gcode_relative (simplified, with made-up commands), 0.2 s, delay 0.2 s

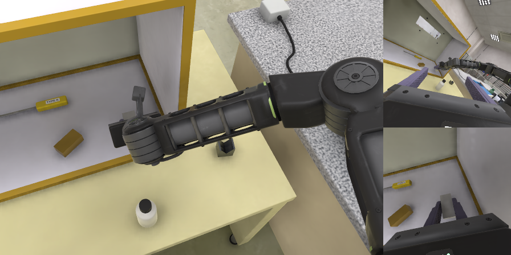R 618 -381 62, 53 -37 -76, -57 -82 0, 31. L 418 87 265, 36 -93 -7, -83 -36 42, 110. Camera 284 -86 771, 25 -45 -86, -82 -57 7

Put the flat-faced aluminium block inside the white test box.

T1 G91 G1 X0.3 Y0.0 Z-0.5 A0.1 B0.2 C0.0 S0.0
